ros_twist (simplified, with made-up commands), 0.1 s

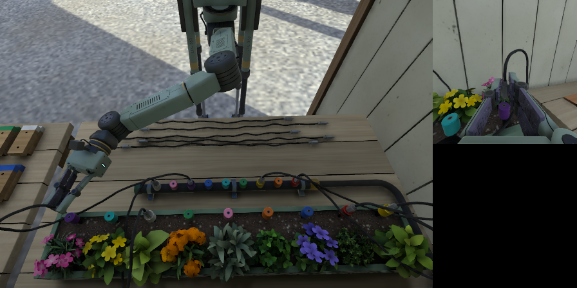R 943 -401 206, 95 -31 0, -31 -95 1, 14. Base. Camera 1123 -18 716, -56 -1 -83, 1 100 -2

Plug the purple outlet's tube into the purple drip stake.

twist: {linear: {x: 0.006, y: -0.004, z: -0.013}, angular: {x: 0.02, y: -0.01, z: 0.01}}
gripper: {position: 0.000}
cmd_vel: {linear: {x: 0.000, y: 0.000}, angular: {z: 0.00}}
